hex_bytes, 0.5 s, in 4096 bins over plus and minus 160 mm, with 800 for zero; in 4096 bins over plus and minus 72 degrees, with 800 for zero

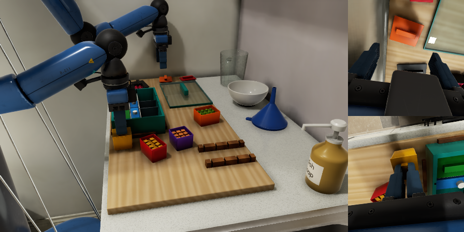R -150 366 657, 0 100 0, -22 0 98, 10. L -61 338 1194, 0 100 0, 18 0 -98, 94. Base. Camera 445, -1 45 89, 100 2 0

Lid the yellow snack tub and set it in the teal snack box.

86A93946A7D76E6685FEA800800800800800800000800800800
